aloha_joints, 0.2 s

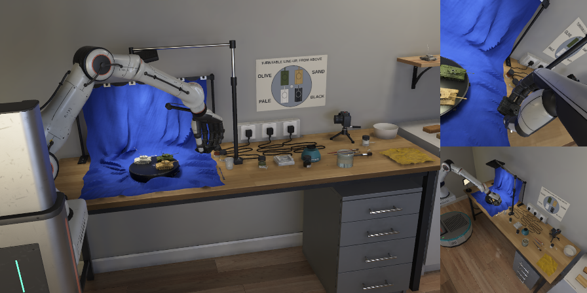R joints 58 35 85 24 36 -61, 509 -571 144, 0 0 -100, 86 -51 0, 40, tips 21 36 176, 30 98 178, 6 98 177, -17 96 173, -39 97 155. Torso joints 434. Base. Camera -1154 -342 757, 92 -17 -35, -19 -98 -4
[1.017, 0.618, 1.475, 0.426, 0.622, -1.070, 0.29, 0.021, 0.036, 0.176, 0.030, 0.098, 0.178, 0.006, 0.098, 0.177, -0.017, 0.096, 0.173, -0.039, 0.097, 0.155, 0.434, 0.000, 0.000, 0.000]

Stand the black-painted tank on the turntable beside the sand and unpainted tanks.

[1.000, 0.580, 1.529, 0.457, 0.623, -1.123, 0.18, 0.020, 0.047, 0.174, 0.030, 0.091, 0.177, 0.006, 0.096, 0.177, -0.017, 0.095, 0.172, -0.039, 0.097, 0.155, 0.434, 0.000, 0.000, 0.000]
